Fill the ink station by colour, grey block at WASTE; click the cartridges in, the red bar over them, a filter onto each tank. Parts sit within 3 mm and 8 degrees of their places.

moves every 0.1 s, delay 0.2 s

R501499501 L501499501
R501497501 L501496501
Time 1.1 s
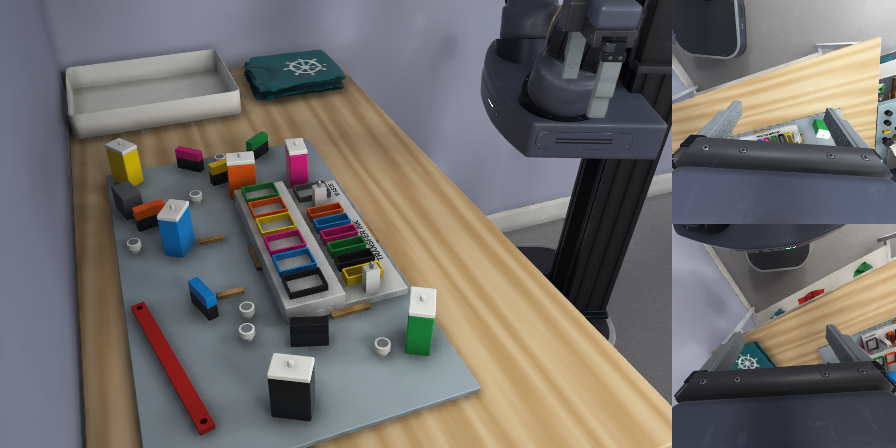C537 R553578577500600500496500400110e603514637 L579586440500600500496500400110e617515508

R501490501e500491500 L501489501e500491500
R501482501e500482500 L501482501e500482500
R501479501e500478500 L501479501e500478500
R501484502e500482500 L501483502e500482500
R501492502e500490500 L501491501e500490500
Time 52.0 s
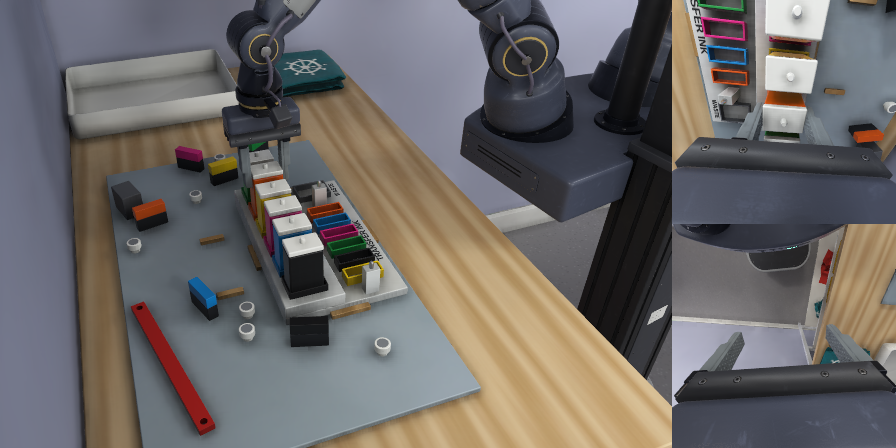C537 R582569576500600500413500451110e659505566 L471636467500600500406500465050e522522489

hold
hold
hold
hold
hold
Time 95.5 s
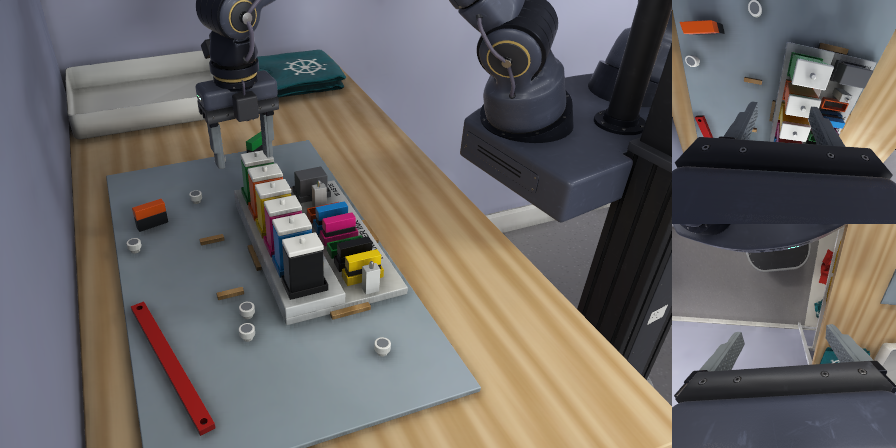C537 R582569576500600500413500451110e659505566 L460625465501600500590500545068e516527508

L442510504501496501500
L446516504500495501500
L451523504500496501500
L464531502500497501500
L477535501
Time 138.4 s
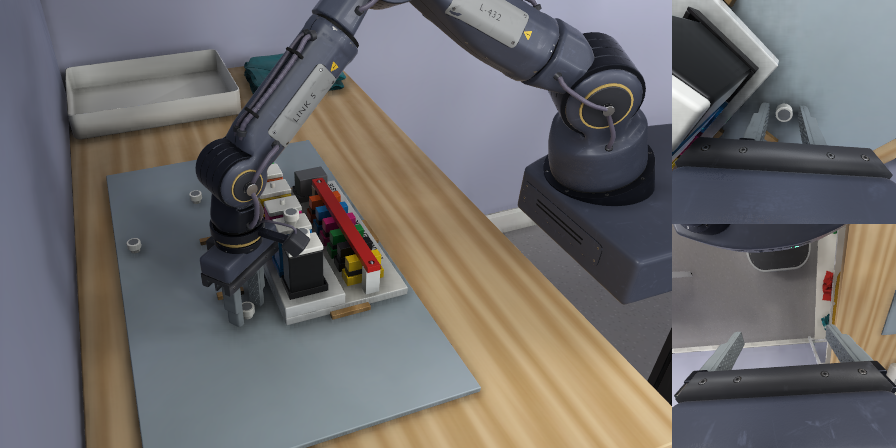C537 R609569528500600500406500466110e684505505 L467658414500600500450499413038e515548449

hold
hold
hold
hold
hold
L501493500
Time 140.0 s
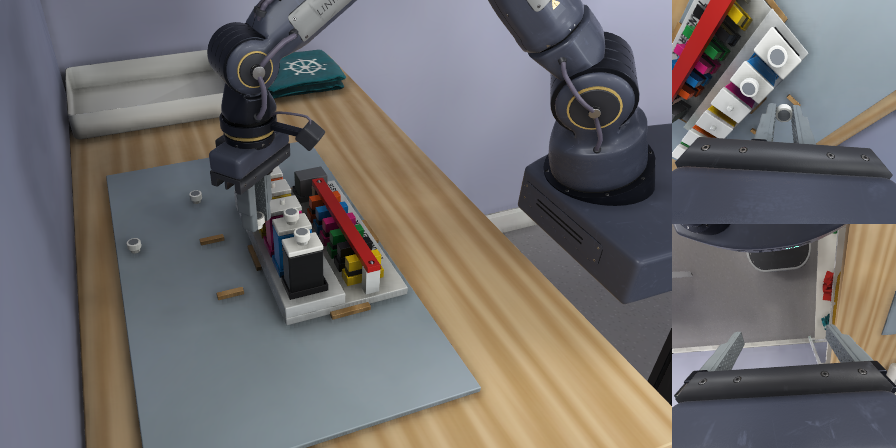C537 R609569528500600500406500466110e684505505 L473625428499600500450499413020e531526456

L513508528
L508516517
L503514507
L502508502
hold
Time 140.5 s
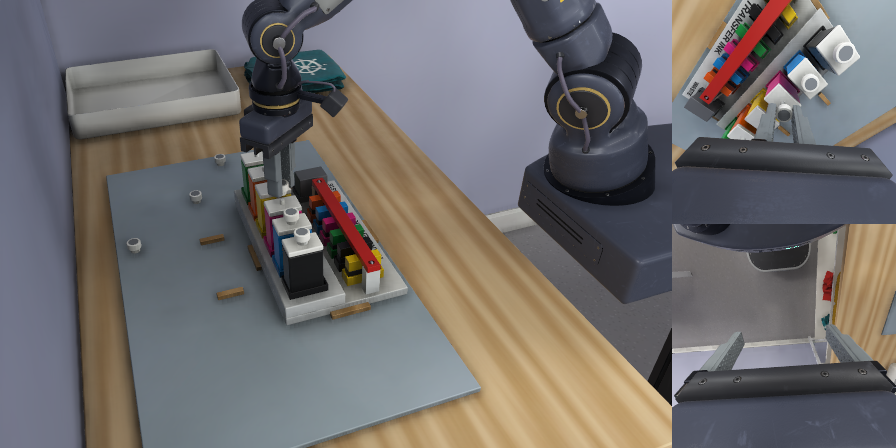C537 R609569528500600500406500466110e684505505 L479625443500600500450499413020e540519459

L501499499
hold
hold
L501501499
L501502498
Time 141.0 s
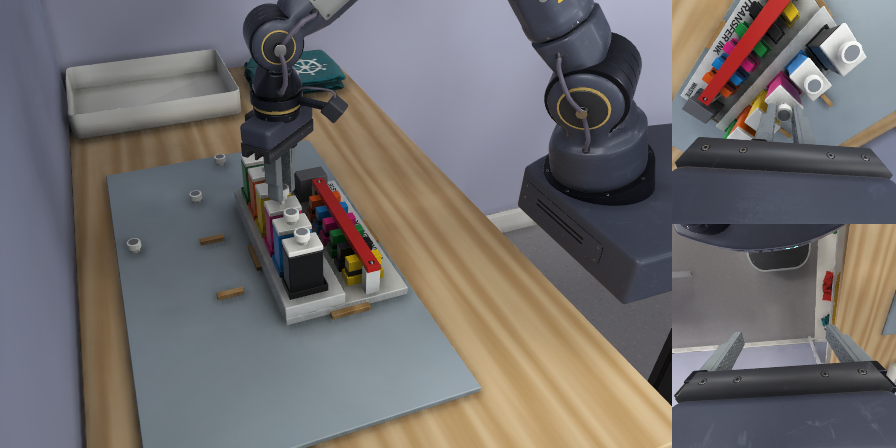C537 R609569528500600500406500466110e684505505 L479627443500600500450500413020e539520460

L501505499
L501506500
L501507500
L501507499
L501510499
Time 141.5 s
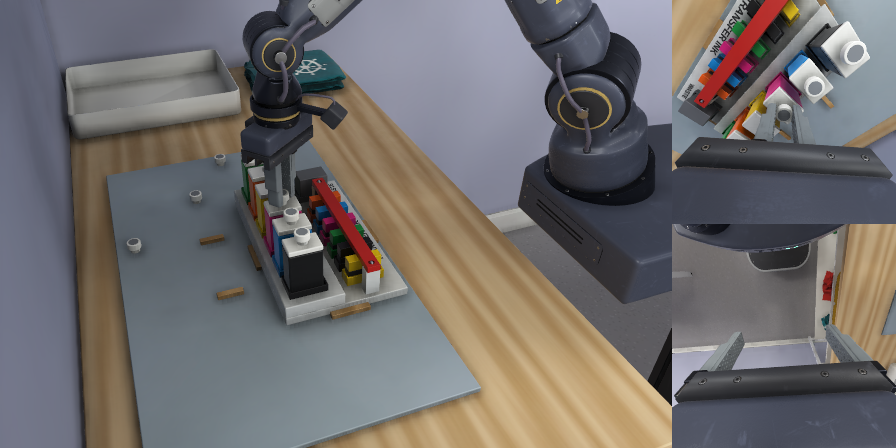C537 R609569528500600500406500466110e684505505 L479629443500600500450500413020e538521460

L502513499
L501513499
hold
hold
L501507499
L501501499500500499512
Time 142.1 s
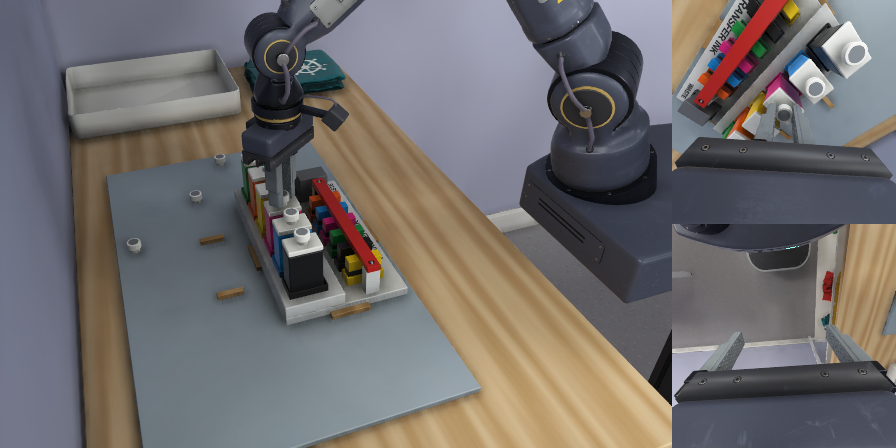C537 R610569528500600500406500466110e684505505 L479629443499600500450499413020e537521460

L501500499
hold
hold
hold
hold
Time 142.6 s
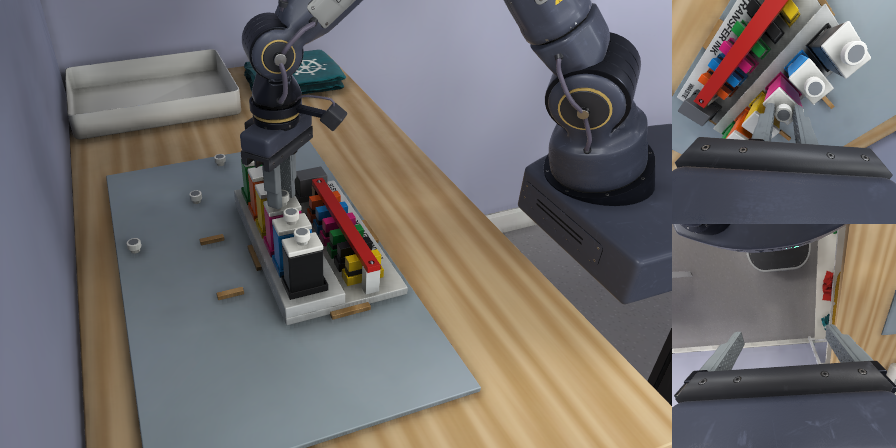C537 R609569528500600500406500466110e684505505 L479629443500600500450500413031e538521460

L502496500
L501486501
L497476504
L484474516
L471480528500500500506
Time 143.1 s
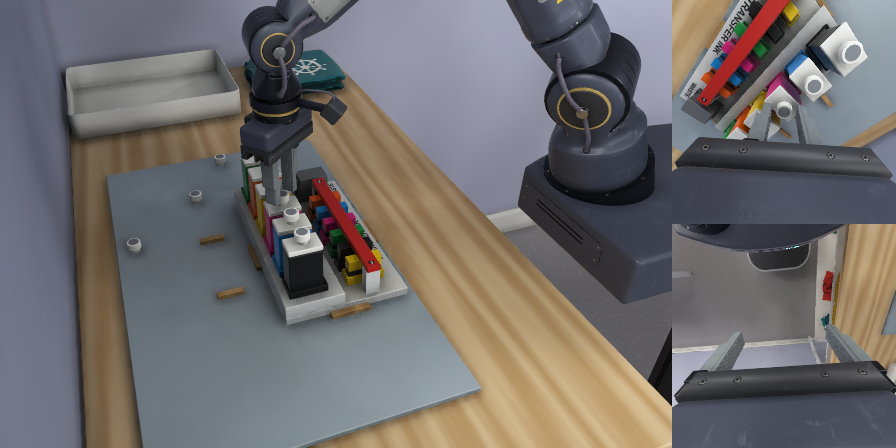C537 R609569528500600500406500466110e684505505 L479626444500600500450500413032e539520460

L464496536e479519523
L461510539
L461519539
L462521537
L463522536
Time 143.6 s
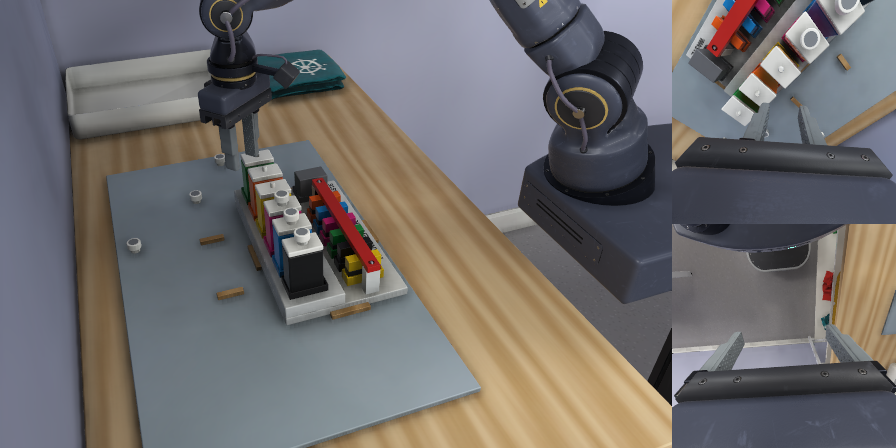C537 R609569528500600500406500466110e684505505 L461623461500600500450500413038e532527468

L463524536
L466529533
L469534530
L477537522
L487535513
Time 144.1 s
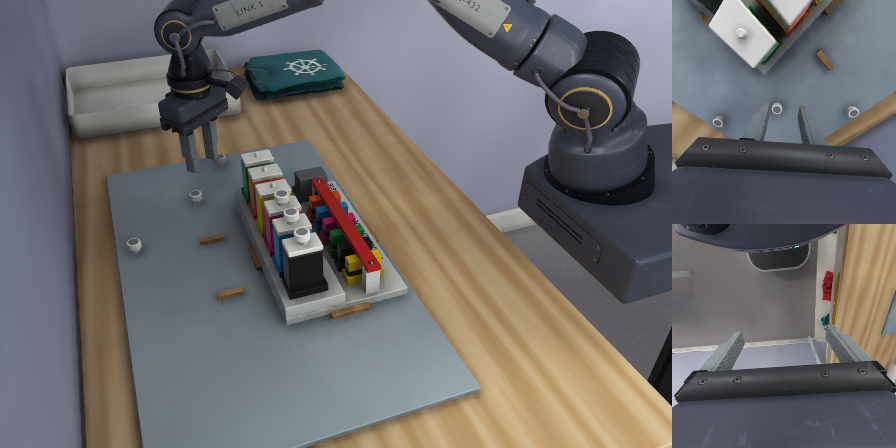C537 R609569528500600500406500466110e684505505 L441637481501600500450500413038e517550478

L494526506
L498513501
L501504499
L501500499
hold
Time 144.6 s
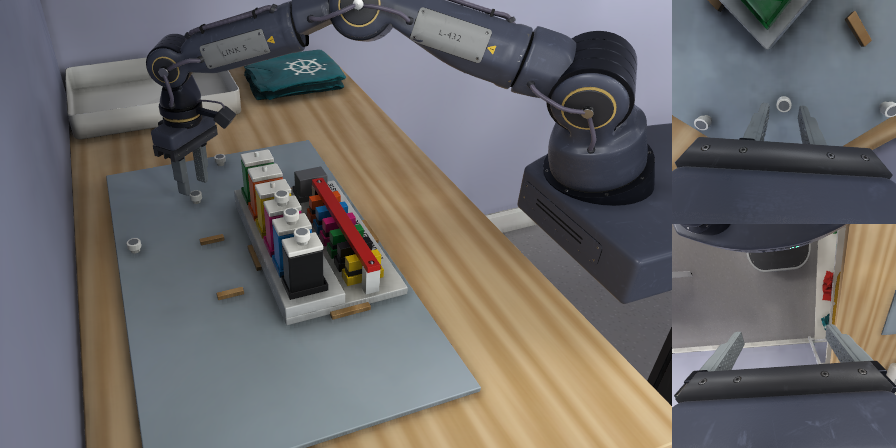C537 R609569528500600500406500466110e684505505 L436651487500600500450500413038e510569479

hold
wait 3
L502498499
hold
hold
hold
